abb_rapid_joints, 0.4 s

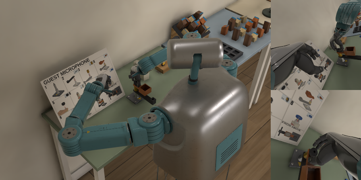R joints 92 27 -96 108 46 -95 106, 525 -112 121, 0 -1 -100, 91 -40 1, 42, tips 15 19 124, 24 75 125, 6 75 126. L joints 88 58 -83 119 71 -31 34, 507 98 222, 9 -45 -89, -75 56 -36, 37, tips 15 -20 125, 24 -73 125, 6 -73 125. Torso joints 269. Base. Camera -507 873 1379, 53 -50 -68, -69 -72 0
T_ROB_R: MoveAbsJ [92.3,26.8,-95.8,107.9,45.7,-94.6,106.3], vmax, fine, tool0;
T_ROB_R: g_MoveTo 41.7;
T_ROB_R: Set_thumb [15.0,18.5,124.2];
T_ROB_R: Set_index [24.4,75.4,125.4];
T_ROB_R: Set_middle [6.2,75.0,125.5];
T_ROB_L: MoveAbsJ [87.9,58.1,-83.2,118.8,70.7,-31.0,33.8], vmax, fine, tool0;
T_ROB_L: g_MoveTo 37.3;
T_ROB_L: Set_thumb [14.6,-20.4,124.7];
T_ROB_L: Set_index [23.6,-72.8,125.4];
T_ROB_L: Set_middle [6.1,-72.6,124.8];
Set_torso [269.1];
Set_base [0.0,0.0,0.0];

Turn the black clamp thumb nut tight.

T_ROB_R: MoveAbsJ [95.2,41.4,-99.1,111.4,52.3,-56.7,56.7], vmax, fine, tool0;
T_ROB_R: Set_thumb [14.8,17.8,124.2];
T_ROB_R: Set_index [24.4,75.5,125.3];
T_ROB_R: Set_middle [5.7,75.0,125.5];
T_ROB_L: g_MoveTo 36.7;
T_ROB_L: Set_thumb [14.7,-20.4,124.8];
T_ROB_L: Set_index [23.4,-72.1,125.3];
T_ROB_L: Set_middle [6.1,-73.0,124.8];
Set_base [0.1,0.0,0.0];
